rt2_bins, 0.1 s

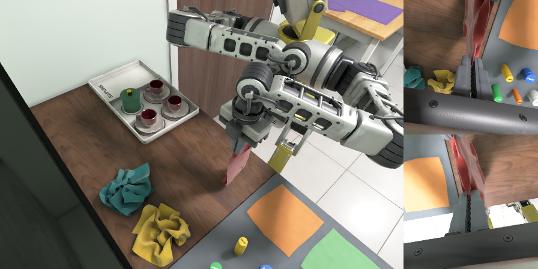R 335 83 223, 25 -4 -97, -15 -99 0, 3. L 423 71 222, 0 0 -100, 15 99 0, 4. Base. Camera 813 236 750, -53 -38 -76, -63 78 5

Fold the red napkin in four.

0 128 125 120 128 128 128 243 127 125 120 128 128 128 255 128 128 128
